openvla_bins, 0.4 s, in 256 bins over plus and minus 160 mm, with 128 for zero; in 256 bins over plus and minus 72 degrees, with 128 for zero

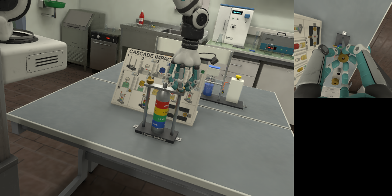R 130 -42 918, -14 91 38, -85 9 -52, 32, tips 0 -25 146, 18 -16 144, 19 13 144, -6 22 144, -24 3 143. Base. Camera 522, 14 -91 -38

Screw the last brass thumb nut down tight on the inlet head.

127 112 119 128 128 128 81 128 122 128 135 131 129 129 135 129 122 131 129 123 122 129 128 128 128
